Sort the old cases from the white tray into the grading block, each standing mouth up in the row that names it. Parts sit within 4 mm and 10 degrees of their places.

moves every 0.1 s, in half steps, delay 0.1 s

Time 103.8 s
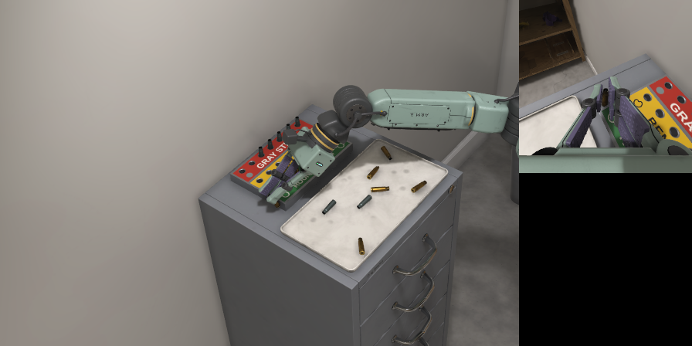C543 R471792541430567475467500594010e602770557

R505488502
R500476500
R498466501502502499490
R500474518502516495500
R505490538504532489500
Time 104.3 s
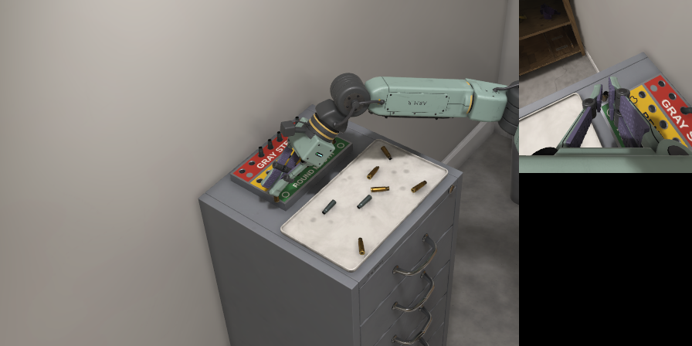C543 R472787542433571477467500594009e601764558

R512500559504548487500e508460503
R516500572505562488500e507454505
R519500578506568495500
R521500579509568500500
R522498581510568506500
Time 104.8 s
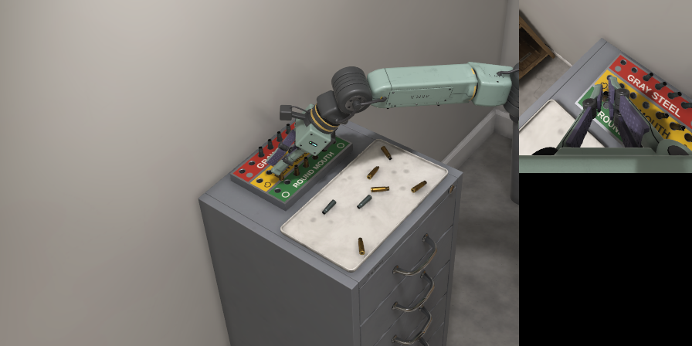C543 R475786558437577510512498599009e602753559

R523502573510564511500
R520508557508550512500
R515512539506534508500
R508512521504518504500
R503508505
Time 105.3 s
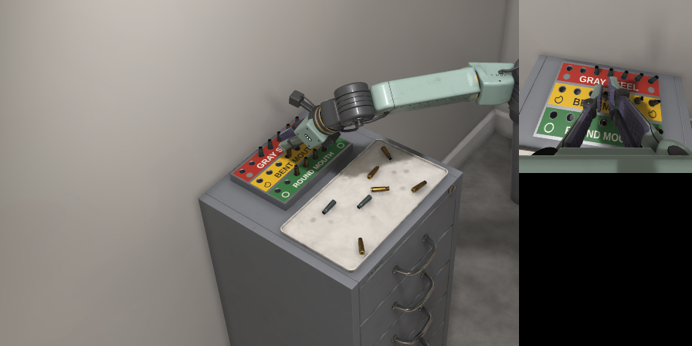C543 R480787575445570545558494581009e603751559

R500504500500502500500
hold
hold
hold
R498500501
R493500504
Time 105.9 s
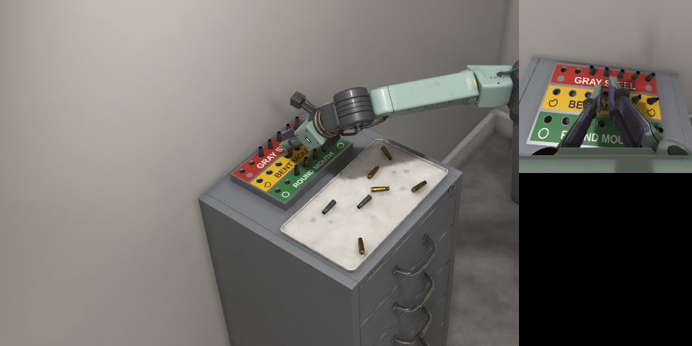C543 R480788575446570547561494579009e603752559

R491502504
R495506503
R498508501
R500510500
R500512500
